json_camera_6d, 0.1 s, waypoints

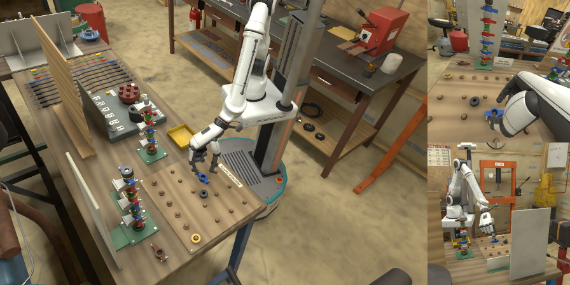R -39 112 1192, 1 92 39, -97 10 -20, 24, tips 21 35 176, 22 99 178, 9 62 105, -14 57 94, -31 55 85. Base. Camera 983, 8 -70 -71
{"arm": {"position": [-0.039, 0.112, 1.192], "rotation": [0.228, 0.379, -0.897, -0.974, 0.102, -0.204], "gripper": 0.024, "thumb": [0.021, 0.035, 0.176], "index": [0.022, 0.099, 0.178], "middle": [0.009, 0.062, 0.105], "ring": [-0.014, 0.057, 0.094], "little": [-0.031, 0.055, 0.085]}, "base": [0.000, 0.000, 0.000]}

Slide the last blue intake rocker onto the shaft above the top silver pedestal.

{"arm": {"position": [-0.048, 0.139, 1.213], "rotation": [0.227, 0.378, -0.897, -0.974, 0.102, -0.203], "gripper": 0.024, "thumb": [0.021, 0.034, 0.176], "index": [0.021, 0.099, 0.178], "middle": [0.009, 0.062, 0.105], "ring": [-0.014, 0.057, 0.093], "little": [-0.030, 0.055, 0.084]}, "base": [0.000, -0.001, 0.000]}
